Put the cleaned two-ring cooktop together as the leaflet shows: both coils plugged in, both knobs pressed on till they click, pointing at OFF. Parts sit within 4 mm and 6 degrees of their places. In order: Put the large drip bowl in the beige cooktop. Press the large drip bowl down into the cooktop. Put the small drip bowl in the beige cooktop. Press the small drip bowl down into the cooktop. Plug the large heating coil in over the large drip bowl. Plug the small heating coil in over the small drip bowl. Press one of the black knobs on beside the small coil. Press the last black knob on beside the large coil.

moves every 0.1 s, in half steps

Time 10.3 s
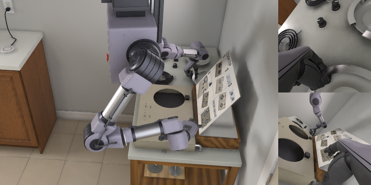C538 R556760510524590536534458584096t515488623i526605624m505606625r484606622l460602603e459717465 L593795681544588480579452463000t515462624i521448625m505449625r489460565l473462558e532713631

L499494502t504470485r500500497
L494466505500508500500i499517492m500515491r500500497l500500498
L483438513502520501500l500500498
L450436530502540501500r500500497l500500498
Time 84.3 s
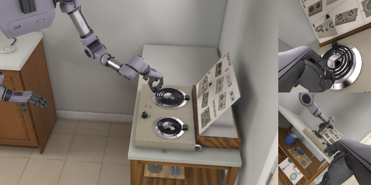C538 R367760558543590500589458517096t515488623i526605624m505606625r484606622l460602603e276717614 L523766607502600505408504460019t515472624i522438625m505439625r488457556l472460550e436725646

B492486478
hold
hold
hold
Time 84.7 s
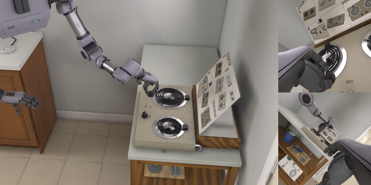C538 R361760557543590498590458514096t515488623i526605624m505606625r484606622l460602603e272717616 L518766600503600505407504464019t515472624i522438625m505439626r488457556l472459551e432725643

hold
hold
hold
L481490479
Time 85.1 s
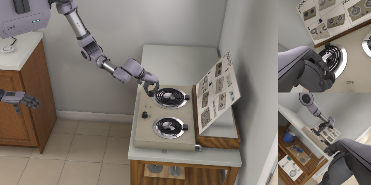C538 R361760557543590498590458514096t515488623i526605624m505606625r484606622l460602603e272717616 L518766600503600504407504464019t515472624i522438625m505439626r488457556l472459551e433725643

L464486458497498500500
L463506453
L474530468499500502500
L485528484499500502500
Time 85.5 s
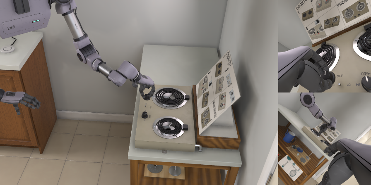C538 R361760556543590498590458514096t515488623i526605624m505606625r484606622l460602603e272717616 L512767592502600503407503463019t515472624i522438625m505439626r488457556l472459551e427727636

L495512494
hold
hold
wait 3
L500500503
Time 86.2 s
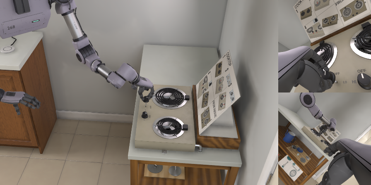C538 R361760557543590498590458514096t515488623i526605624m505606625r484606622l460602603e272717616 L511769591502600503407503463019t515472624i522438625m505439626r488457556l472459551e427727636

hold
L502500501
hold
hold
L500518500500502500500
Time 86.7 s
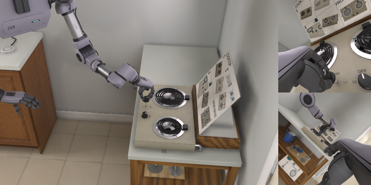C538 R361760557543590498590458514096t515488623i526605624m505606625r484606622l460602603e272717616 L511769591502600503407503463019t515472624i522438625m505439625r488457556l472459551e427727636

L500536500
L497542500
L497532500500502500500
L498526499
